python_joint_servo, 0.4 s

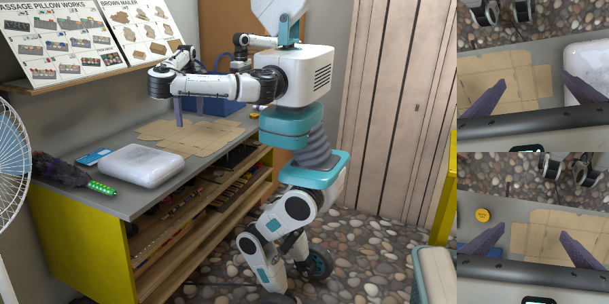R joints 96 51 -81 116 100 -100 63, 397 -209 180, 0 0 -100, -4 100 0, 128. L joints 97 44 -84 113 98 -97 72, 410 171 170, 1 -1 -100, -4 100 -1, 128. Torso joints 282. Base. Camera -456 1198 624, 50 -76 -42, -84 -55 -2
right.servo_j([1.678, 0.890, -1.418, 2.018, 1.738, -1.752, 1.106])
right.gripper.move(0.128)
left.servo_j([1.688, 0.773, -1.473, 1.965, 1.716, -1.695, 1.250])
left.gripper.move(0.128)
torso.move(0.282)
base.move(0.000, 0.000, 0.000)

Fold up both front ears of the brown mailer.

right.servo_j([1.636, 0.912, -1.436, 2.032, 1.694, -1.719, 1.090])
right.gripper.move(0.088)
left.servo_j([1.653, 0.787, -1.490, 1.989, 1.683, -1.670, 1.254])
left.gripper.move(0.088)
